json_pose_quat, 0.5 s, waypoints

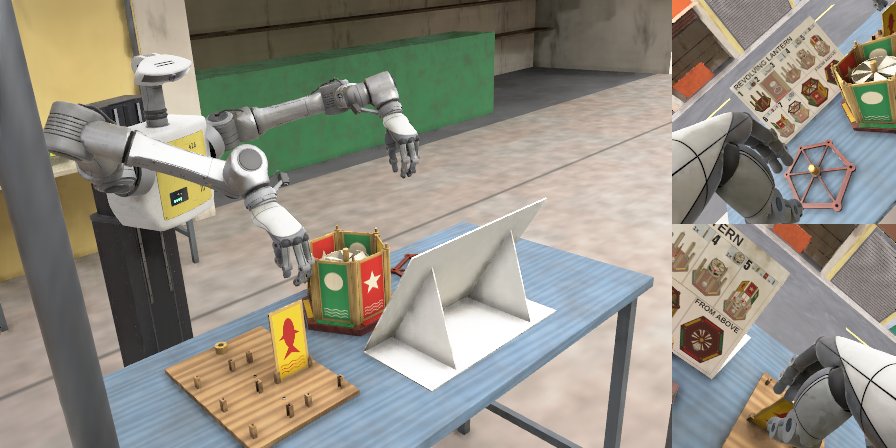R 722 -386 199, 0 -1 -100, 93 -38 1, 27, tips 15 29 134, 26 72 135, 7 72 135, -11 43 72. L 725 178 252, 0 0 -100, -82 57 0, 40, tips 14 -23 134, 26 -78 135, 7 -79 135, -11 -43 71. Base. Camera 1340 -1319 728, -45 82 -36, 89 46 -7
{"right": {"position": [0.722, -0.386, 0.199], "rotation": [0.005, 0.830, 0.558, -0.002], "gripper": 0.027, "thumb": [0.015, 0.029, 0.134], "index": [0.026, 0.072, 0.135], "middle": [0.007, 0.072, 0.135], "ring": [-0.011, 0.043, 0.072]}, "left": {"position": [0.725, 0.178, 0.252], "rotation": [0.000, -0.464, 0.886, -0.001], "gripper": 0.040, "thumb": [0.014, -0.023, 0.134], "index": [0.026, -0.078, 0.135], "middle": [0.007, -0.079, 0.135], "ring": [-0.011, -0.043, 0.071]}, "base": [0.000, 0.000, 0.000]}

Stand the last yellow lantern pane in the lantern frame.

{"right": {"position": [0.743, -0.455, 0.192], "rotation": [0.000, 0.832, 0.555, -0.001], "middle": [0.007, 0.071, 0.135]}, "left": {"thumb": [0.014, -0.022, 0.134], "index": [0.026, -0.079, 0.135]}}
